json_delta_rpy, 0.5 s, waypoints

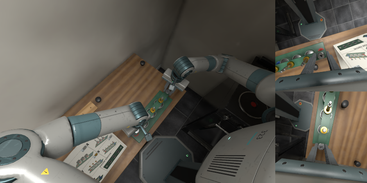R 423 -197 125, 0 0 -100, 99 13 0, 29. L 388 102 127, -10 1 -100, 6 100 1, 44. Base. Camera 333 211 876, 26 -33 -91, -70 -72 6

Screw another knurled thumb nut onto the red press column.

{"right": {"position": {"x": 0.1, "y": 1.0, "z": -0.4}, "rotation": {"roll": 0.0, "pitch": 0.1, "yaw": 0.3}, "grip": 0.01}, "left": {"position": {"x": 2.0, "y": -0.4, "z": -0.6}, "rotation": {"roll": -0.5, "pitch": -5.3, "yaw": 0.0}}, "base": {"forward": 0.0, "left": 0.4, "turn_left": 0.0}}
